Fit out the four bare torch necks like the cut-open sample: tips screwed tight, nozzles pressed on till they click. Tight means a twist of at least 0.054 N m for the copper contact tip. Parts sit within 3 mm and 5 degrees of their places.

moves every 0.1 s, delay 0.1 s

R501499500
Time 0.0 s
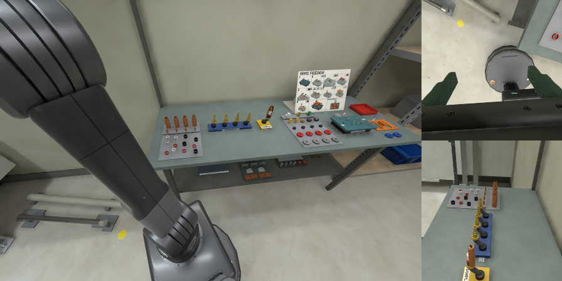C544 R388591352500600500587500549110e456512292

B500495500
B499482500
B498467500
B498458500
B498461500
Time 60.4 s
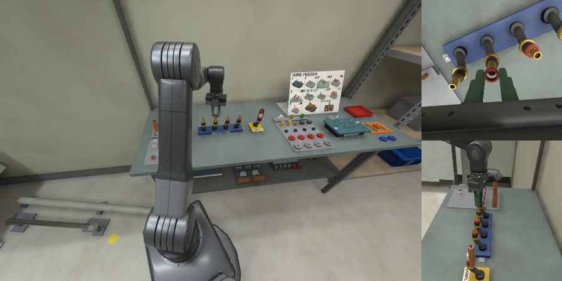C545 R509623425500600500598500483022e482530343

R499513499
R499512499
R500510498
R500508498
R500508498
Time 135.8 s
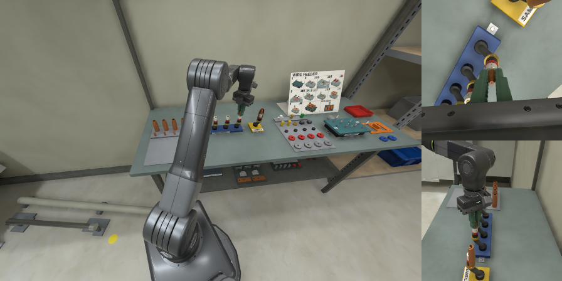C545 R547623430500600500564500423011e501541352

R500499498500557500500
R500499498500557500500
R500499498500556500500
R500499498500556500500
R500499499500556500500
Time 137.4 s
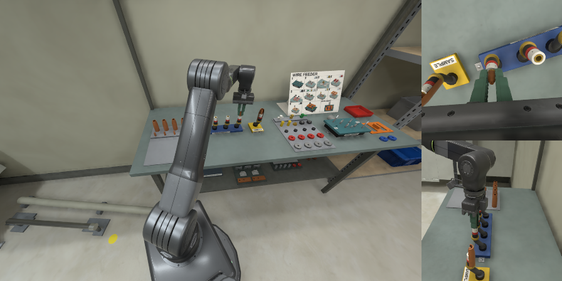C545 R547623430500600500401500512011e501541353

hold
hold
hold
R500499498501496500500
R500499498501477500500
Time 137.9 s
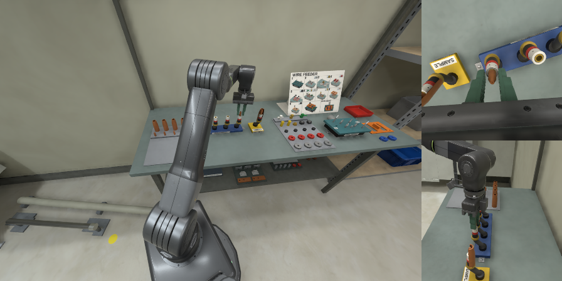C545 R547623430500600500401500512020e501541353

R499498498500456500500
R499499499500446500500
R499499499500444500500
R500499499500443500500
R500499499500443500500
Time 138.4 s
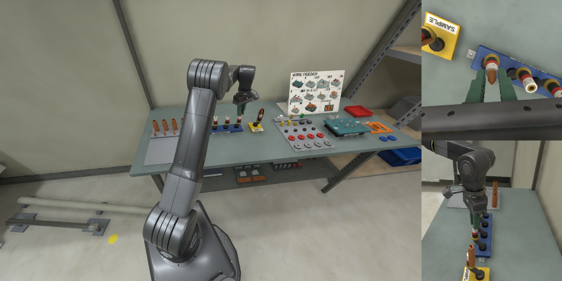C545 R547623430500600500425500434020e501541352

R500499499500444500500
R500499498500444500500
R499499498500444500500
R499499499500444500500
R499499499500443500500
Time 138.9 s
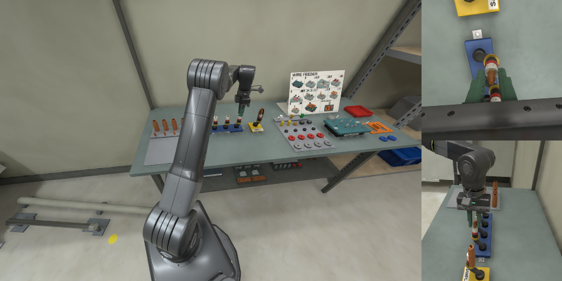C545 R547623430500600500519500402020e501541352

R500499499500443500500
R500499498500444500500
R500499498500448500500
R500499499500467500500
R499499499500488500500
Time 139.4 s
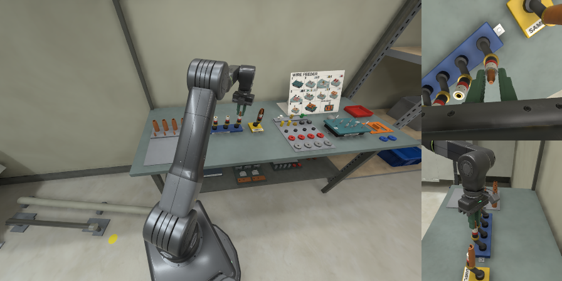C545 R547623430500600500592500462020e501541352

R499499499500498500500
hold
hold
R500499498500500500480
hold
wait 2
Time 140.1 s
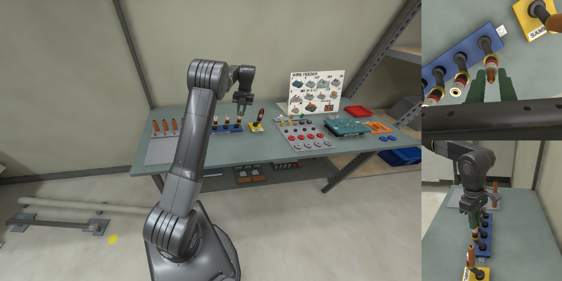C545 R547623430500600500594500466020e501541352

hold
hold
R500499499500504500500
R500499499500524500500
R500499499500544500500
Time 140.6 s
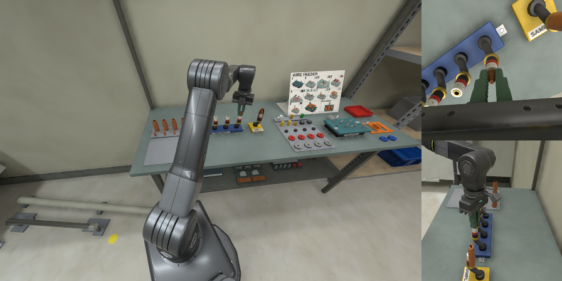C545 R547623430500600500592500461010e501541353

R500499499500554500500
R500499499500556499500
R500499499500557499500
R500499498500556500500
R501499498500556500500
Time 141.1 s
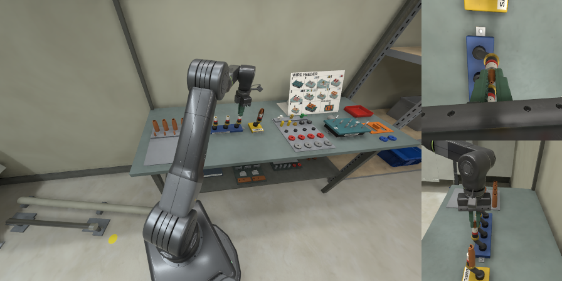C545 R547623430500600500517500401011e501541353

R501499498500557499500
R501499498500557499500
R499499498500556500500
R499499499500556500500
R499499499500557500500
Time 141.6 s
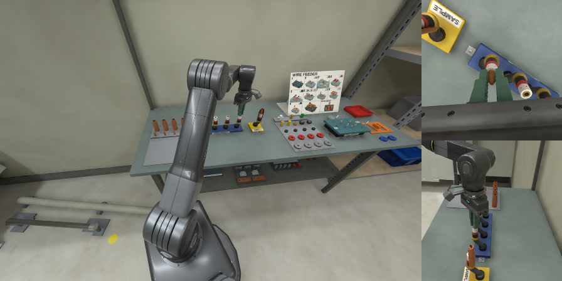C545 R547623430500600500424500435011e501541352

R500499499500557500500
R500499499500553500500
R500499499500534499500
hold
hold
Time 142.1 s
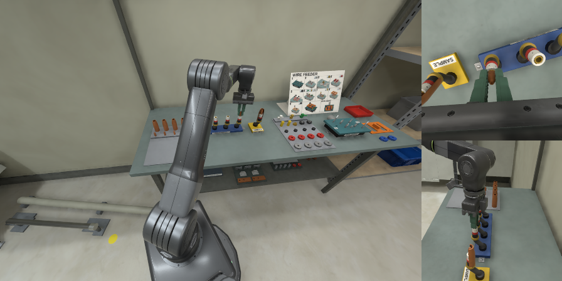C545 R547623430500600499401500511011e501541353

hold
R500499499501501500514
R500499499501501500512
hold
hold
hold
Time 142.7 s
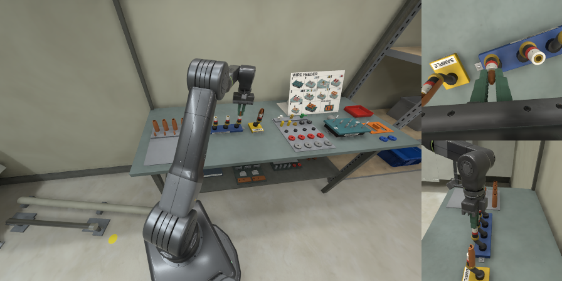C545 R547623430500600500401500512020e501541352

hold
R499493499
R499484499
R499475498500497500500
R497469498500492500500
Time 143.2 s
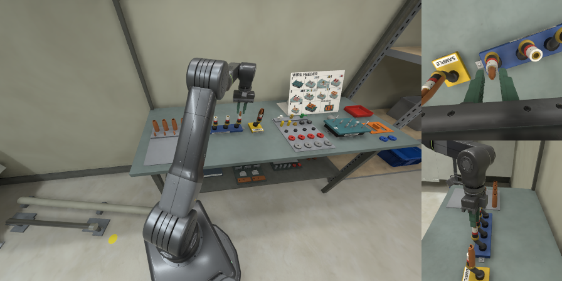C545 R547619430500600500401500512022e500540352

R489471498500485500500
R475478496500478500500
R462488495500473500500
R454495494500472500500
R452501494500466500500
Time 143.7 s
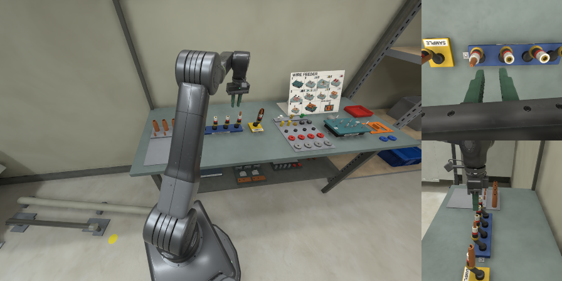C545 R535608429500600500403500476022e495535347

R452504494500455500500
R452507494500447500500
R453508494500444500500
R453510494500443500500
R453510494500443501500
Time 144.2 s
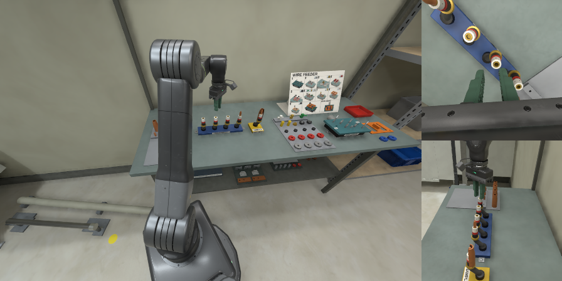C545 R510612426501600500458500409022e483528341

R453512494499443501500
R454513494500443500500
R454514494500443500500
R455514494500443500500
R455515494500443501500
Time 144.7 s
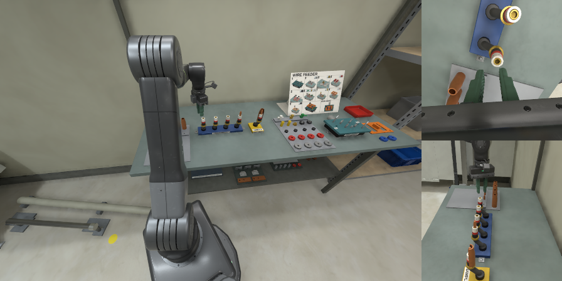C544 R485619424500600500559500419022e473526338

R455516494500443501500
R456518494500443500500
R456519495500443500500
R457521494500446500500
R459522494500451501500
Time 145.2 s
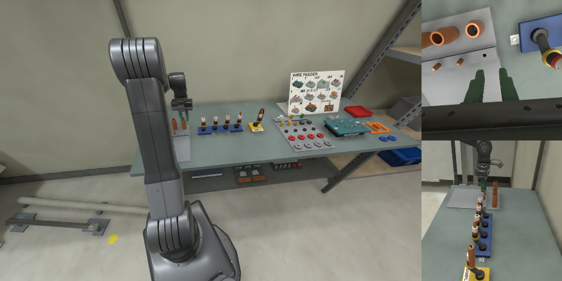C545 R461629421500600500599500511022e463527339

R463524495500459501500
R469525496500466500500
R478523497500470500500
R488518498500471500500
R496511498500478501500
